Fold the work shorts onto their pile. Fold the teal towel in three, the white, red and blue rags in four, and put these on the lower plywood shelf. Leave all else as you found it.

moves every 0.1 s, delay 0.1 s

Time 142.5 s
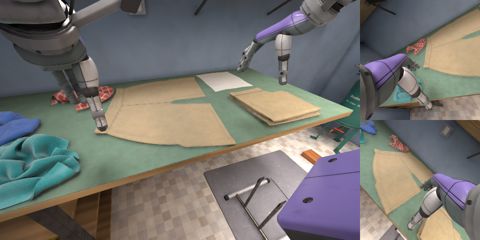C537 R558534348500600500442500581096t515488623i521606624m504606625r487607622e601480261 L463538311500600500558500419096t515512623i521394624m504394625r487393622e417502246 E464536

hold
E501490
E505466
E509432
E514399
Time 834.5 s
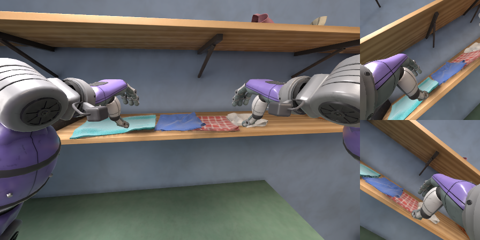C516 R550523350490574566489433573050t515515624i521580626m504581625r487580622e612552277 L470523349515572568483569430056t515489624i521418625m504418625r487417621e418569296 E500516

R530500510497505500500t500507499i500495499m500497499r500496500
R532500512497505499500t500503500i500496500m500495500
R533499513497505499500t500504500m500498500r500496500
R534500514496505499500t500500501m500499500
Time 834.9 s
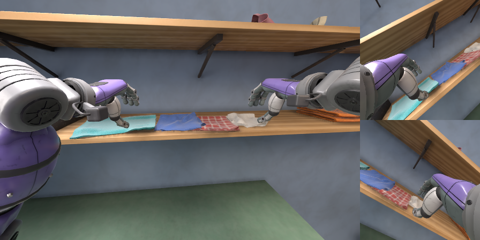C516 R562523354494577564493436577043t515519624i521576625m504577625r487577622e615551274 L470523350515572568483569430056t515489624i521418625m504418625r487417621e418569296 E500516

R535500516496506499500t500499500i500499500m500499500r500497500
R534501518495506500500t500504500i500496500m500498500e503494497
R531502519495505500500t500502500i500497500r500498500
R530502520495505500500t500503500i500496500m500495500r500498500
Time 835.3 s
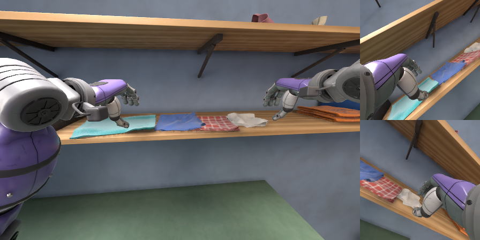C516 R579524362500582557500443582038t515521624i521573625m504575625r487573622e616549272 L470523349515572568483569430056t515489624i521418625m504418625r487417621e418569296 E500516

R526503520496505500500t500504499m500498500r500498500
R524504520496505500500t500501500i500498500
R521505519496504500500r500498500
R518504518497503499500t500504500i500497500m500498500
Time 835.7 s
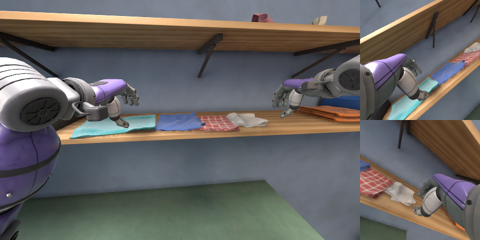C516 R588525369503585552505448585034t515523624i521571625m504573625r487571622e615548274 L470523349515572568483569430056t515489624i521418625m504418625r487417621e418568296 E500516

R516503516498503499500t500501500i500499500
R510502511t500503500i500497500m500499500
R503501504500501500500t501510498i500494499m500497500
Rt500499500i500501500m500498500
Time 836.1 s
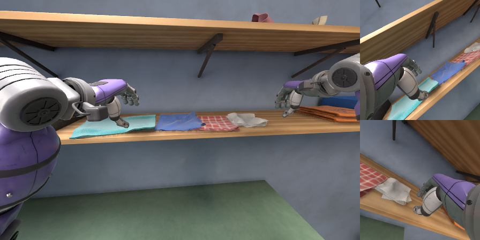C516 R594527374505587550508450586029t515526624i521568625m504571625r487570622e612547277 L470523349515572568483569430056t515489624i521418625m504418625r487417621e418568296 E500516

Ri500502500
Rt499494501
R497503501501500500500
R494506503502501500500t500500501
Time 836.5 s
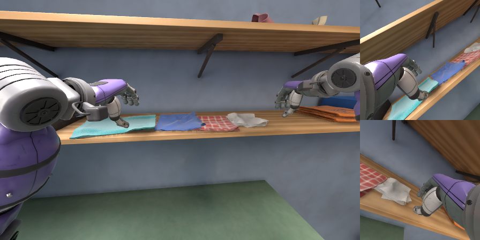C516 R593527374505586550508449586029t515525624i521569625m504569625r487570622e612547278 L470523349515572568483569430056t515489624i521418625m504418625r487417621e418569296 E500516

R493508504503501500500
R492509505503501500500t500501500r500499500
R492509506504501500500i500499500m500499500
R493510507504501500500r500499500
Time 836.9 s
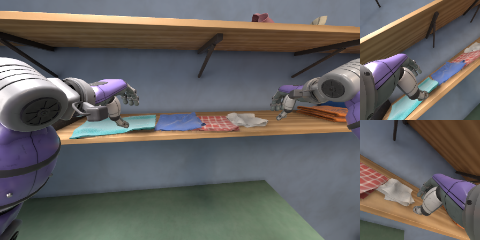C516 R591530376506584554509446584029t515525625i521569625m504569625r487569622e612549278 L470523349515572568483569430056t515489624i521418625m504418625r487417621e418569296 E500516

R493510508505500499500m500499500
R494511509505501499500t500501500m500501500r500499500
R495511509505501500500m500499500
R496510509504501500500
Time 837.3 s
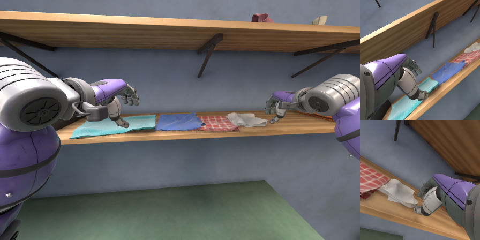C516 R588535380507580560510440579027t515526625i521568625m504569625r487568622e611554278 L470523349515572568483569430056t515489624i521418625m504418625r487417621e418569296 E500516

R498509509503500500500
R500508509502500500500
R501506508
R500505507
